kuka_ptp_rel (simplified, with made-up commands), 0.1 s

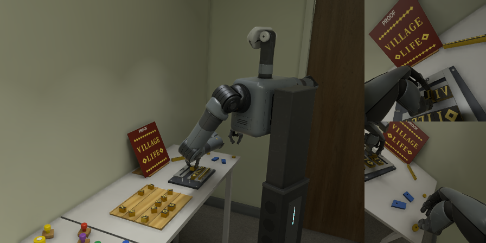R joints 16 91 -63 120 18 -18 60, 458 -313 926, 2 0 -100, 92 40 2, 16, tips 17 31 124, 25 63 125, 6 63 125, -13 41 67. L joints 24 23 -68 97 0 -96 109, 464 53 852, -7 -3 -100, -78 -63 7, 11, tips 17 -27 123, 25 -64 125, 6 -45 64, -14 -42 56. Torso joints 789. Base. Camera -853 1256 1613, 73 -62 -27, -64 -77 2

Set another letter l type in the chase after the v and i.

R: PTP_REL {A1 0.10, A2 -0.05, A3 -0.08, A4 -0.05, A5 0.11, A6 -0.01, A7 -0.09}
L: PTP_REL {A1 0.10, A2 -0.15, A3 0.00, A4 -0.49, A5 0.05, A6 0.31, A7 -0.01}
L: GRIP(0.0)
